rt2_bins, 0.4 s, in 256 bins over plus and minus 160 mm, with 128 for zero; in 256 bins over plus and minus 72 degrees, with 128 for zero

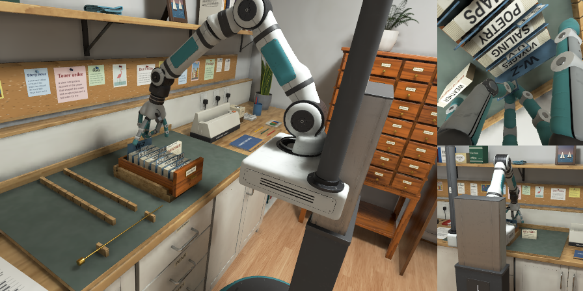R 657 72 978, 22 9 -97, 98 -1 22, 0, tips 0 -3 144, 100 -33 140, 5 7 148, -6 7 147, -89 -29 145. Base. Camera -107 855 1410, 44 -81 -39, -85 -51 10

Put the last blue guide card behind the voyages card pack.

0 128 131 119 124 128 128 255 128 111 143 128 128 128 140 145 144 116 144 144 128 128 128 128 128 128
